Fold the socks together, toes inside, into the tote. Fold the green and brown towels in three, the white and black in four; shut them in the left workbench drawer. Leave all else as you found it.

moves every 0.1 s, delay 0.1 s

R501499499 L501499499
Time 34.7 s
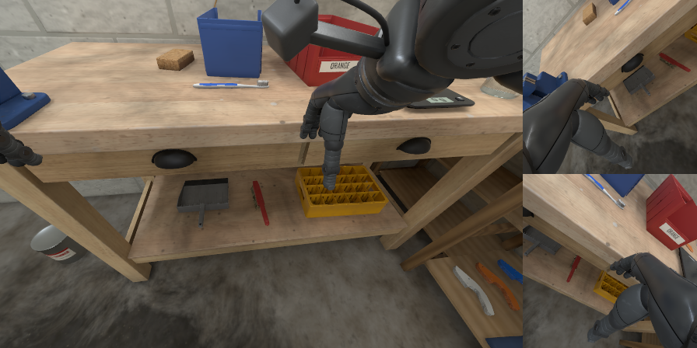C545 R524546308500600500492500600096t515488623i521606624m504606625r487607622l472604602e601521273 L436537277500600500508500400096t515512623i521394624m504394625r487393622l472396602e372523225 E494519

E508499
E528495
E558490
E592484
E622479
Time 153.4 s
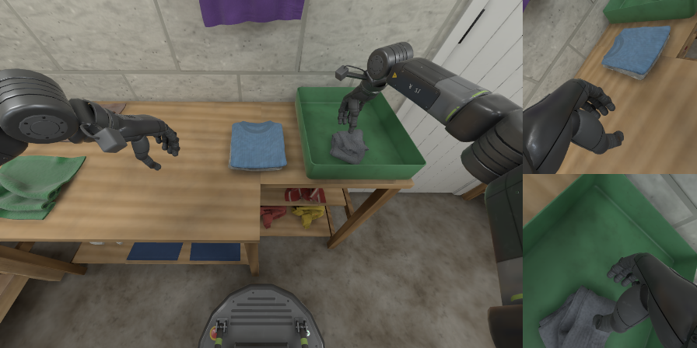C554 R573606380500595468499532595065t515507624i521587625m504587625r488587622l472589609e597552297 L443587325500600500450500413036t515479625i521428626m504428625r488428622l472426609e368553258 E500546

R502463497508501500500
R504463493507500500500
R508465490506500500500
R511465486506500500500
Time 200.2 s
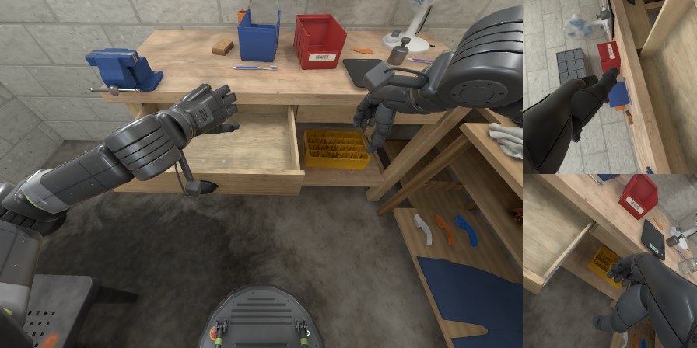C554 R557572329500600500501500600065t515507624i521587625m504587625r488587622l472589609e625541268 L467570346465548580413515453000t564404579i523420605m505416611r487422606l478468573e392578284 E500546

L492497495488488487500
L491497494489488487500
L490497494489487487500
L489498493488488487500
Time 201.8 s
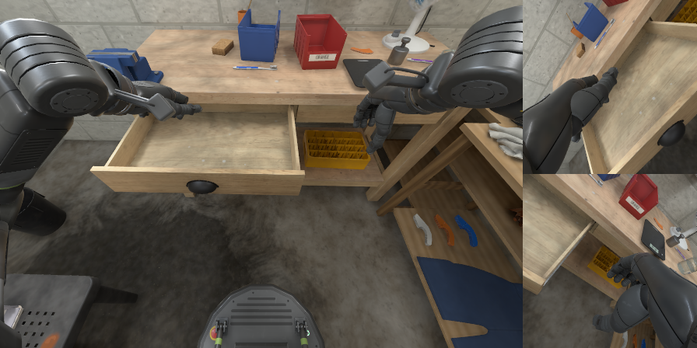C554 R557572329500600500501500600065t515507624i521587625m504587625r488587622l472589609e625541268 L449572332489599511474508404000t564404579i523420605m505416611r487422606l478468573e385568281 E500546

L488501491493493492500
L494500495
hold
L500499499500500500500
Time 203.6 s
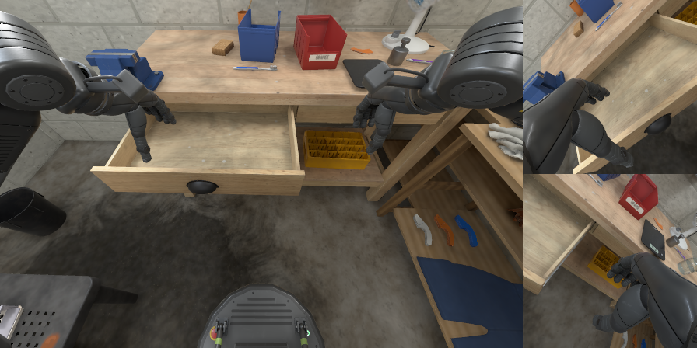C554 R557572329500600500501500600065t515507624i521587625m504587625r488587622l472589609e625541268 L444572328500600500485500401096t516512623i521394624m504393625r488393621l472395602e380567276 E500546

B508497487
B512494480
B516492472
L501499500 B520491466
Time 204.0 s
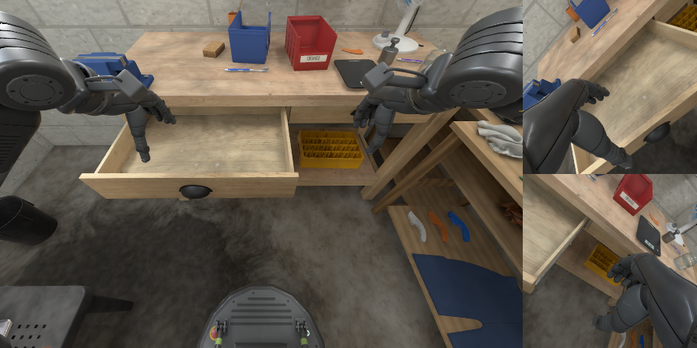C553 R557572329500600500501500600065t515507624i521587625m504587625r488587622l472589609e625541269 L444572329500600500485500401096t515512623i521394624m504393625r488393621l472396602e380567275 E500546

B524490459
B528488452
B531485446
B535483440
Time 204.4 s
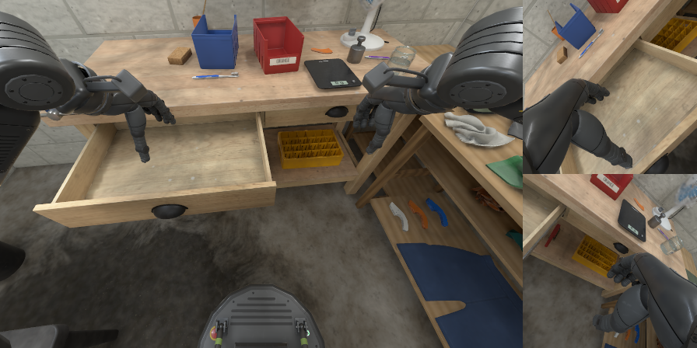C553 R557572329500600500501500600065t515507624i521587625m504587625r488587622l472589609e624541269 L444572328500600500485500401096t515512623i521394624m504393625r488393621l472396602e379567273 E500546

B537482436
B540481430
B542480426
B545478422
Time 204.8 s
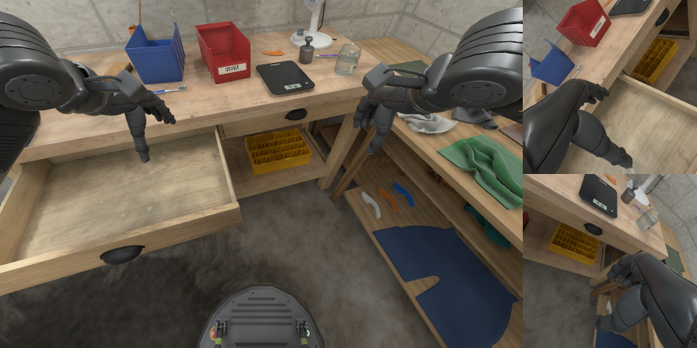C553 R557572329500600500501500600065t515507624i521587625m504587625r488587622l472589609e623541269 L444572328500600500485500401096t515512623i521394624m504393625r488393621l472396602e378567271 E500546

B546477420
B548476416
B549475413
B550475412
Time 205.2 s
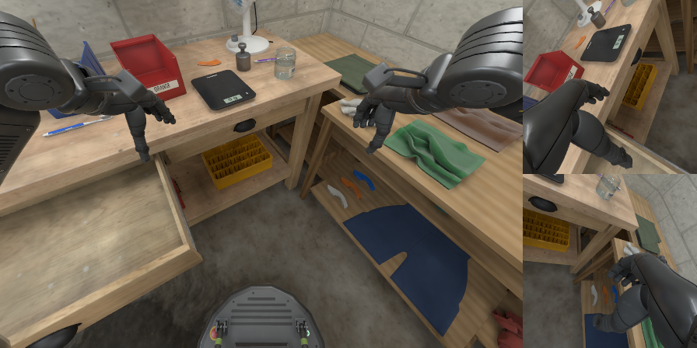C554 R557572329500600500501500600065t515507624i521587625m504587625r488587622l472589609e623541269 L444572328500600500485500401096t515512623i521394624m504393625r488393621l472396602e378567270 E500546

B551474411
B552474410
B551474411
B550475412
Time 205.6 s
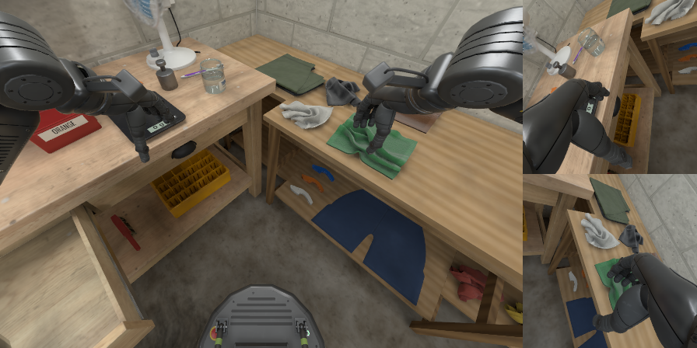C554 R557572329500600500501500600065t515507624i521587625m504587625r488587622l472589609e623541269 L444572328500600500485500401096t515512623i521394624m504393625r488393621l472396602e378567270 E500546

B550475411
B549476414
B548476416
B545477421
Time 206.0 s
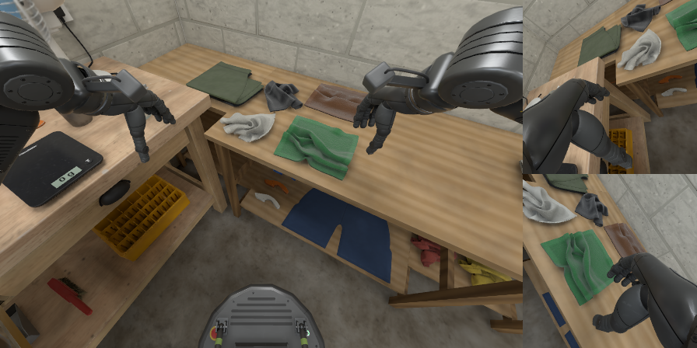C554 R557572329500600500501500600065t515507624i521587625m504587625r488587622l472589609e623541269 L444572328500600500485500401096t515512623i521394624m504393625r488393621l472396602e378567270 E500546

B544478423
B542480427
B539481432
B536482436
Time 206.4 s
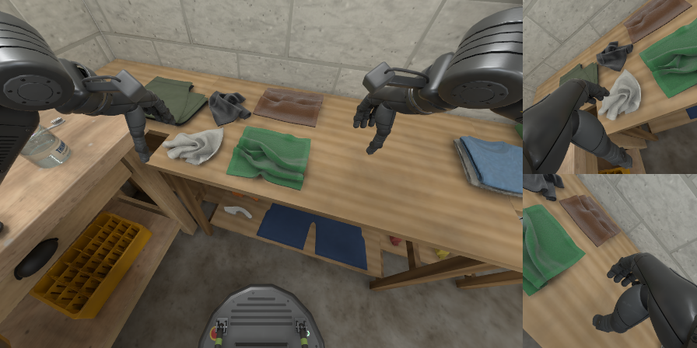C554 R557572328500600500501500600065t515507624i521587625m504587625r488587622l472589609e623541268 L444572328500600500485500401096t515512623i521394624m504393625r488393621l472396602e378567271 E500546

B533484442
B530487449
B527488455
B523490460
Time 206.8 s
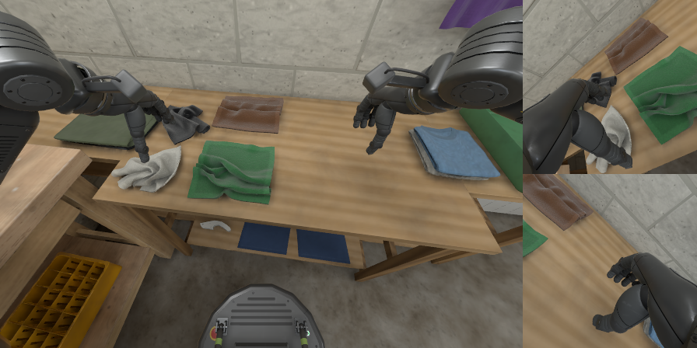C554 R557572328500600500501500600065t515507624i521587625m504587625r488587622l472589609e624541268 L444572328500600500485500401096t515512623i521394624m504393625r488393621l472396602e378567273 E500546

B519491467
B515494474
B511495482
B507497489
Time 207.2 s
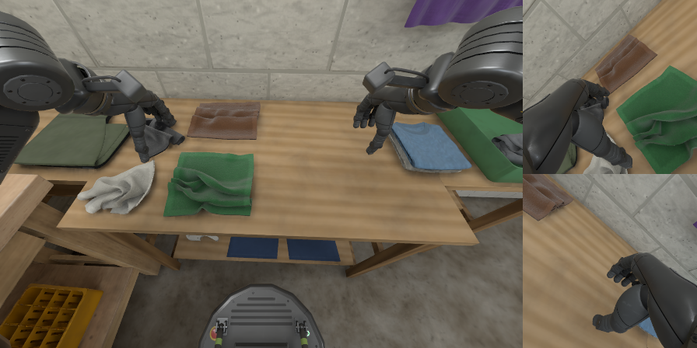C554 R557572328500600500501500600065t515507624i521587625m504587625r488587622l472589609e625541268 L444572328500600500485500401096t515512623i521394624m504393625r488393621l472396602e379567274 E500546

hold
hold
hold
hold
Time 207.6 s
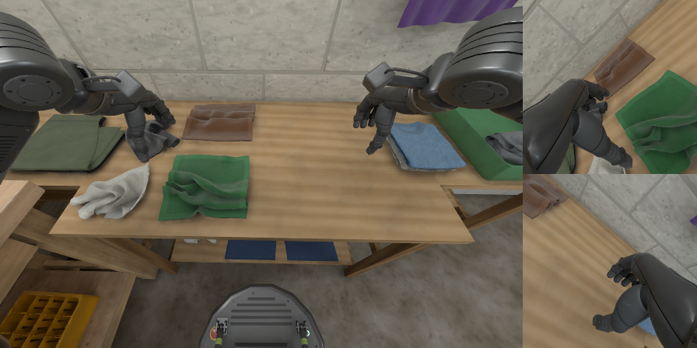C554 R557572328500600500501500600065t515507624i521587625m504587625r488587622l472589609e625541268 L444572328500600500485500401096t515512623i521394624m504393625r488393621l472396602e380567276 E500546

hold
hold
hold
hold
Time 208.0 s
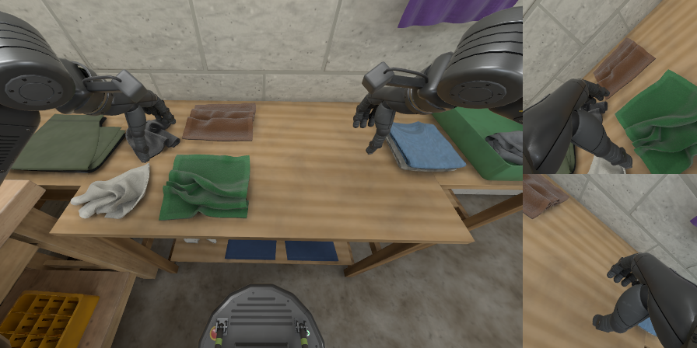C554 R557572329500600500501500600065t515507624i521587625m504587625r488587622l472589609e625541268 L444572328500600500485500401096t515512623i521394624m504393625r488393621l472396602e380567276 E500546

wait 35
R488499504500499500500t500506500i500495500m500494500r500494500l500494500 L499499504t500490501i500509501m500506500r500506500l500504502
R474499509500498500500t500511500i500489500m500489500r500489500l500488500 L497500510500501500500t500484501i500514501m500511500r500511500l500508504
R457501515500496500500t500512500i500488500m500488500r500488500l500488500 L496501517500502500500t500485501i500514501m500512500r500512500l500508504
R447501518500495500500t500503500i500498500m500499500r500495500l500496500 L494502520500503500500t500487500i500512500m500512500r500512500
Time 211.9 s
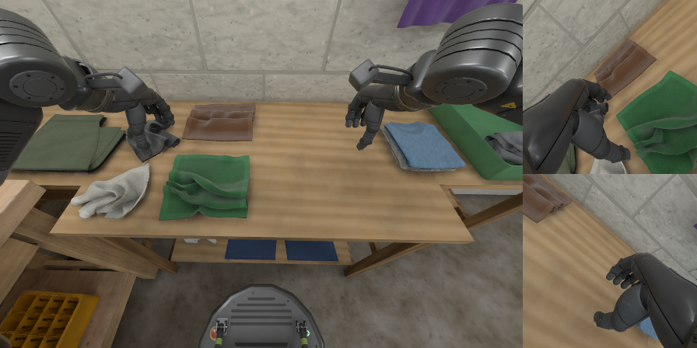C553 R551572331500600500500500600051t515514624i521580625m504580625r488579622l472580609e623540272 L443572331500600500484500401082t515501624i521406625m504401625r488401622l472401605e380567277 E500546

R444502519500495500500t501516498i500493499m500496499r500496500l500497500 L495502521500503500500t500487500i500512500m500512500r500512500l500505503
R445503519500495500500t500502500i500497500m500497500 L495503521500503500500t500486500i500511500m500512500r500512500l501509503
R449505517501495500500i500498500m500499500r500498500 L496504520501503500500t500488500i500511500m500512500r500512500l501510503
R451505517501495500500t501513497i500491499m500494499 L495505519501503500500t500496500i500505500m499512500r500512500l500510501
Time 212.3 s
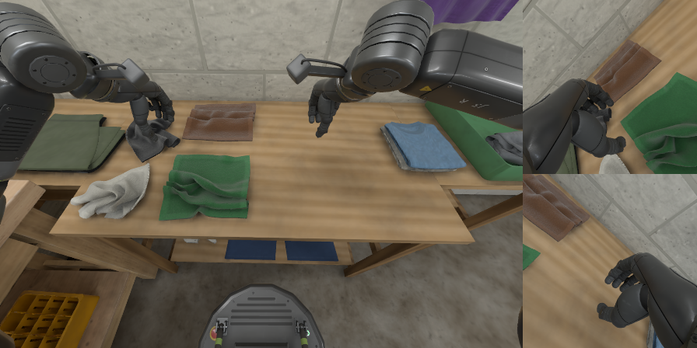C554 R530573339500600499493501600035t515524624i521573625m504574625r488574622l472576609e608538288 L442574339500600499480499402053t515485624i521420626m505416625r488416622l473411609e382568278 E500546

R454506516501495501500t500498500i500499500m500499500e462498524 L496505518501503500500t500498500i500505500m499505500r500505500l499507499
R455507516501495501500 L496506517500503500500t500498500i500503500m500505500r500505500
R459508514501495500500i500504501 L497508516500503500500l500501499
R461509513500495500500 L497509515t500492499i500505499m500504499l500503500
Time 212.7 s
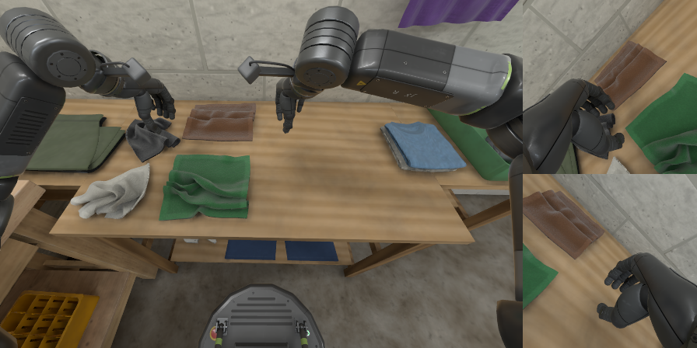C554 R512576345500600500486500599035t515522624i521572625m504573625r488574622l472576609e594538298 L440576346500600500476500403041t515481624i521426626m504425625r488425622l472421609e384569279 E500546

R464510513500495500500 L497510514501502500500t500499500i500501500m500501500l500502500
R467511512500495501500 L498510513501503500500l500503500
R469512511501494501500 L498511511500503500500
R472512509501494501500 L499512510500503500500i500499500
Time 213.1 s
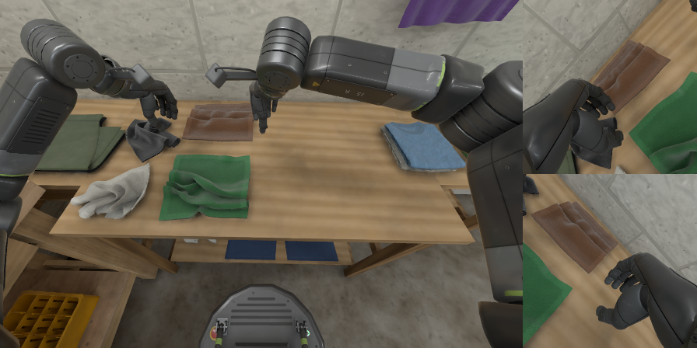C554 R498581351500600499479501598038t515520624i521573626m504573625r488574622l472576609e581539304 L439581352500600500472500404037t515479624i521428625m504426625r488426622l472423609e385571279 E500546

R475513508501495500500 L499513509500503500500
R478514507500495500500 L499513509501503500500
R480514507500495500500 L499514508501503500500
R483515506500495501500 L499515506500503500500
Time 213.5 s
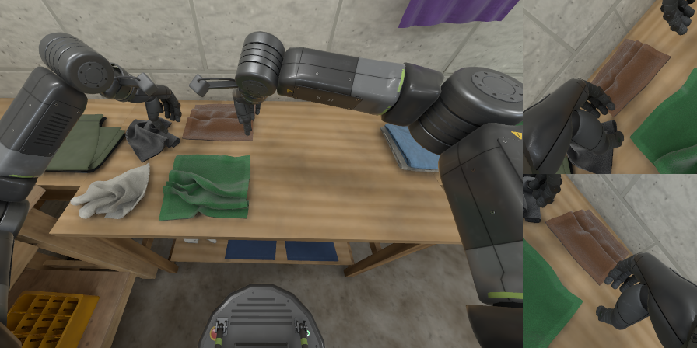C554 R488586354501600499472501596038t515520624i521573626m504573625r488574622l472576609e572542306 L438586356500600500469500405038t515479624i521427625m504426625r488426622l472424609e385573279 E500546

R487516504501495501500 L500515505500503500500
R490516503501495501500 L500516503500503500500
R494517502501495500500 L500517502
R496518501500495500500 L500518501500502500500
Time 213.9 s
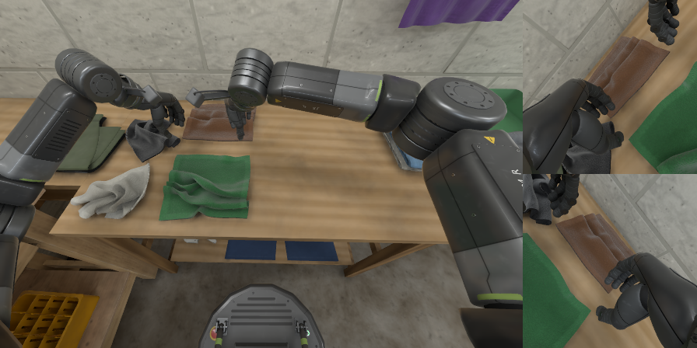C554 R483593356500600500466500594038t515520624i521573626m504573625r488574622l472576609e568546307 L438593358500600500465500406038t515479624i521427625m504426625r488426622l472424609e386576279 E500546

R498522500 L501522500500502500500
R500526499 L501526499
R501533499 L501533499
R501536499 L500536499
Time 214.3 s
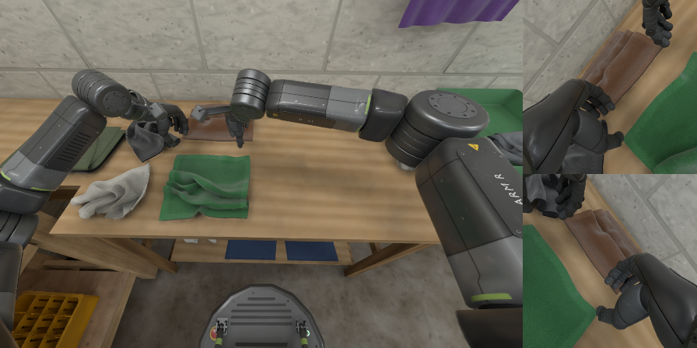C554 R482602356500600500462500593038t515520624i521573626m504573625r488574622l472576609e567551307 L437602359500600500463500407038t515479624i521427625m504426625r488426622l472424609e386579276 E500546

R501532499 L501532499
R501523499 L501522499
R501512499 L501511499
L501504499
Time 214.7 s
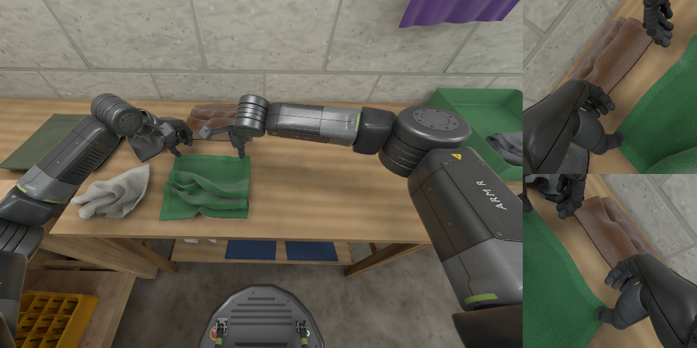C554 R482614357500600500462500593038t515520624i521573626m504573625r488574622l472576609e567557307 L437614358500600500463500407038t515479624i521427625m504426625r488426622l472424609e386584273 E500546

hold
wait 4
R502498500 L502498499
hold
hold
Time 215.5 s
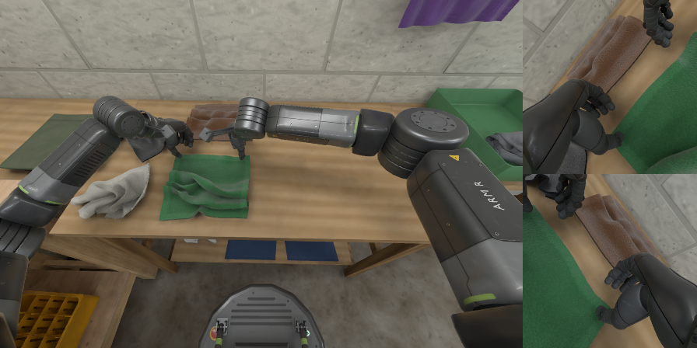C554 R482614357500600500462500593038t515520624i521573626m504573625r488574622l472576609e566558307 L438614359500600500463500407038t515479624i521427625m504426625r488426622l472424609e386584273 E500546

hold
R501501498 L500501499
R501503498 L500503499
R500506497 L500506499501500501500
R500507497 L500506499
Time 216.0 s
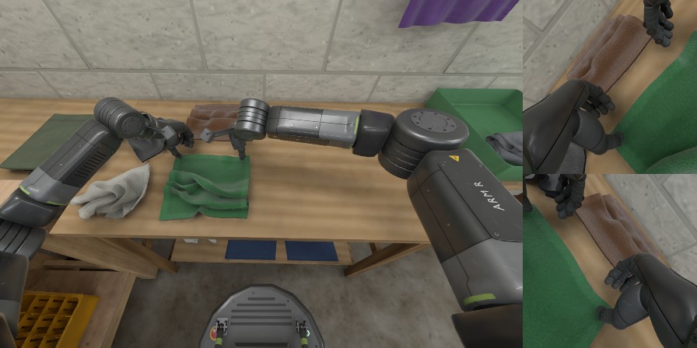C554 R482615356500600500462500593038t515520624i521573626m504573625r488574622l472576609e567558307 L437615359500600500463500407038t515479624i521427625m504426625r488426622l472424609e386585273 E500546

R500506497500499500500 L500506499
R501504497 L499504499
R501502498 L500502499
hold
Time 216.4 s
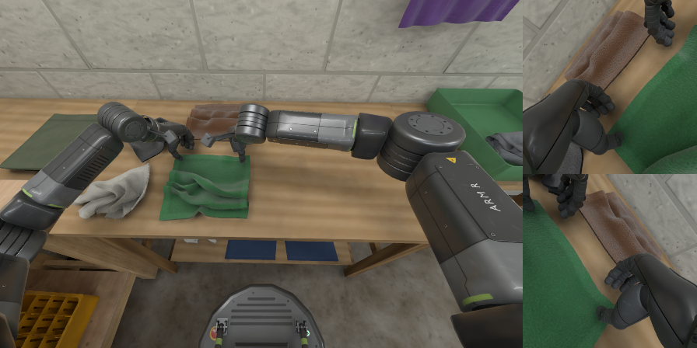C554 R482618356500600500462500592038t515520624i521573626m504573625r488574622l472576609e567560307 L437618359500600500463500407038t515479624i521427625m504426625r488426622l472424609e386586272 E500546

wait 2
L501499499
R501500499 L501501499
R501502499 L501502499
R501503499 L501503499
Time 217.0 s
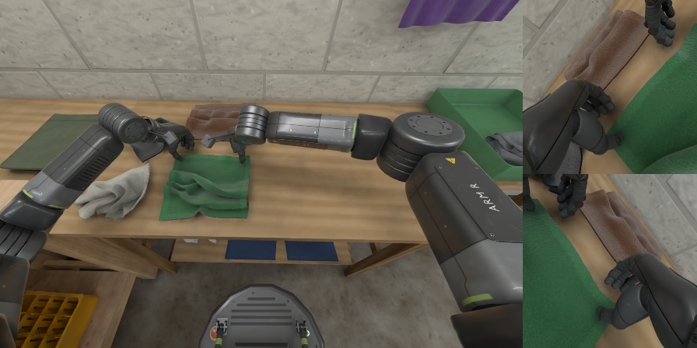C554 R482618356500600500462500592038t515520624i521573626m504573625r488574622l472576609e567560307 L437618359500600500463500407038t515479624i521427625m504426625r488426622l472424609e386586272 E500546

R501503499 L501503499
R501503499
hold
R501503500
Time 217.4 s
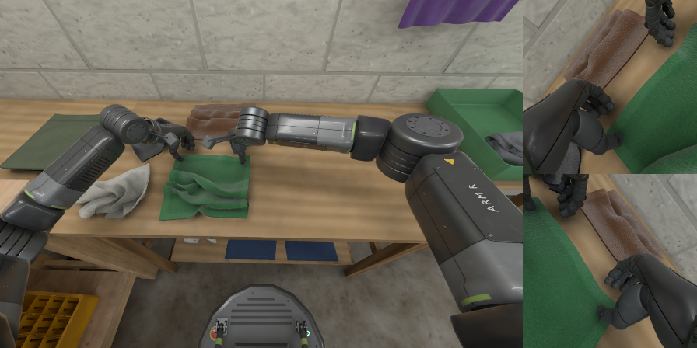C553 R482619356500600500462500592038t515521624i521573626m504573625r488574622l472576609e566561307 L437619359500600501463500407038t514479624i521427625m504426625r488426622l472424609e386586272 E500546

hold
Rt500500501 Lt501501500
hold
Rt500502501i500496500m500497500r500497500l500497500 Lt501498500i500503500m500503500r500503500l500503500
R501503498t500505500i500494500m500495500r500495500l500495500 L500502499t501496501i500505500m500505500r500505500l500505500
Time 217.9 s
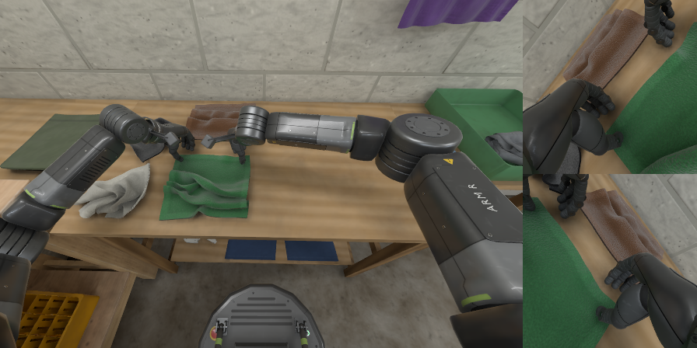C553 R482619356500600500462500592038t515520625i521573626m504573625r488574622l472576609e566560307 L437619359500600500463500407038t514479624i521427625m504426625r488426622l472424609e386586273 E500546

R502503497t500506500i500494500r500495500l500495500 L500502498i500505500m500505500r500505500l500505500
R502502497t500506500i500494500m500495500r500495500l500495500 L499502497t501496500i500505500m500505500r500505500l500505500
R503502498t501506500i500494500m500495500r500495500l500495500 L499503497t500494500i500505500m500505500r500505500l500505500
R502502498t501506500i500493500m500495500r500495500l500495500 L499503497t500494500i500505500m500505500r500505500l500505500
